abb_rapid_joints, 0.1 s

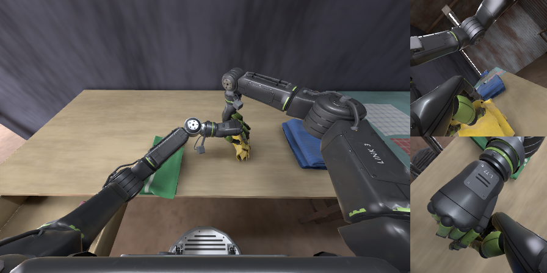R joints 89 18 -92 65 85 -92 -44, 550 -161 915, 0 -69 -72, -1 72 -69, 3, tips 20 37 124, 21 58 127, 3 51 124, -12 47 122, -28 49 109. L joints 44 9 -50 81 102 -48 -62, 458 -164 919, 0 -70 -72, 0 72 -70, 3, tips 13 -31 124, 21 -50 125, 3 -50 127, -13 -48 122, -28 -82 110. Torso joints 391. Base. Head 0 49. Camera 102 -1 1357, 66 0 -75, 0 -100 0
T_ROB_R: MoveAbsJ [89.0,18.2,-92.1,64.8,85.5,-92.5,-43.5], vmax, fine, tool0;
T_ROB_R: g_MoveTo 2.6;
T_ROB_R: Set_thumb [19.7,36.9,124.3];
T_ROB_R: Set_index [21.5,57.6,126.8];
T_ROB_R: Set_middle [3.3,51.4,124.2];
T_ROB_R: Set_ring [-12.3,47.3,121.8];
T_ROB_R: Set_little [-27.8,49.0,109.1];
T_ROB_L: MoveAbsJ [43.9,8.8,-49.7,80.9,101.8,-47.6,-61.7], vmax, fine, tool0;
T_ROB_L: g_MoveTo 3.5;
T_ROB_L: Set_thumb [13.4,-31.3,124.0];
T_ROB_L: Set_index [20.9,-49.7,125.4];
T_ROB_L: Set_middle [2.5,-49.9,127.2];
T_ROB_L: Set_ring [-12.8,-48.4,122.1];
T_ROB_L: Set_little [-27.7,-82.4,109.5];
Set_torso [391.3];
Set_base [0.0,0.0,0.0];
Set_head [0.0,48.7];

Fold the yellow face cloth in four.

T_ROB_R: MoveAbsJ [87.7,15.7,-92.3,63.8,84.3,-91.4,-41.8], vmax, fine, tool0;
T_ROB_R: g_MoveTo 0.0;
T_ROB_R: Set_thumb [19.5,70.2,107.8];
T_ROB_R: Set_index [19.3,33.6,116.1];
T_ROB_R: Set_middle [4.4,45.0,120.7];
T_ROB_R: Set_ring [-12.3,47.2,121.8];
T_ROB_R: Set_little [-27.7,49.0,109.1];
T_ROB_L: MoveAbsJ [42.2,10.9,-48.7,81.5,102.8,-49.1,-63.8], vmax, fine, tool0;
T_ROB_L: g_MoveTo 0.0;
T_ROB_L: Set_thumb [18.8,-66.2,108.5];
T_ROB_L: Set_index [18.8,-28.6,115.1];
T_ROB_L: Set_middle [5.0,-37.6,120.3];
T_ROB_L: Set_ring [-12.3,-47.1,122.0];
